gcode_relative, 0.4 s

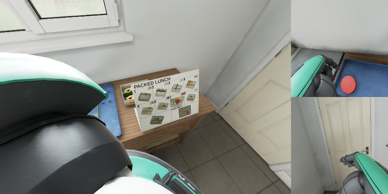R 471 -161 1376, 67 44 -60, 69 -65 30, 96, tips 15 -12 123, 21 106 124, 4 106 125, -13 107 122, -28 104 102. L 85 790 957, 11 3 -99, 26 -97 0, 49, tips 15 -3 124, 15 -90 126, 6 -44 74, -10 -40 66, -21 -39 59. Base. Head 40 48. Camera 65 51 1454, 50 43 -75, 64 -77 -1

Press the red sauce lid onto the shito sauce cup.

T2 G91 G1 X-10.0 Y9.6 Z-2.5 A0.1 B-0.4 C-0.7 S49.3
